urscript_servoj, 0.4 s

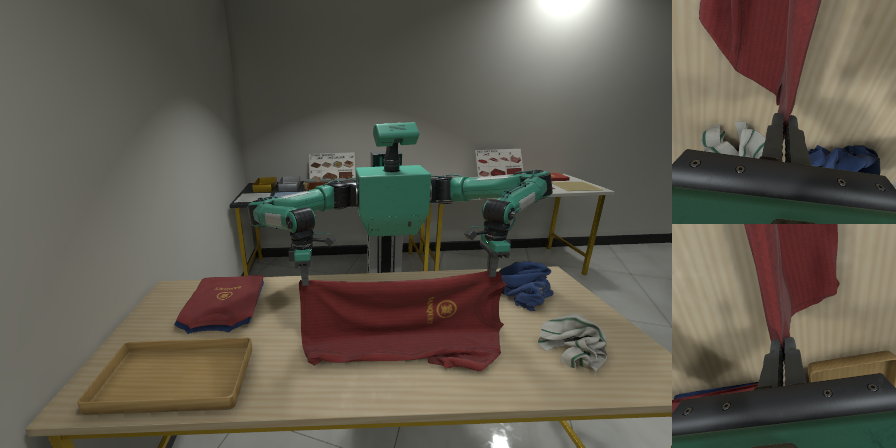R joints 91 54 -79 87 -91 100 -57, 650 -381 222, 4 1 -100, 100 0 4, 4. L joints 108 40 -104 90 102 -87 -41, 647 231 223, 3 0 -100, -100 0 -3, 4. Torso joints 588. Base. Camera 1680 -289 797, -94 1 -35, 3 100 -3
servoj([1.5957, 0.9400, -1.3855, 1.5118, -1.5869, 1.7391, -0.9980]) # right
rq_move(246) # right
servoj([1.8860, 0.7037, -1.8104, 1.5789, 1.7772, -1.5151, -0.7227]) # left
rq_move(245) # left
set_torso([0.588])
set_base([0.000, 0.000, 0.0000])

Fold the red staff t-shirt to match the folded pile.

servoj([1.5175, 1.0576, -1.3892, 1.7106, -1.6208, 1.6413, -0.9221]) # right
rq_move(255) # right
servoj([1.8488, 0.7887, -1.8301, 1.7794, 1.6806, -1.4344, -0.6007]) # left
rq_move(242) # left
set_base([0.000, 0.000, 0.0001])
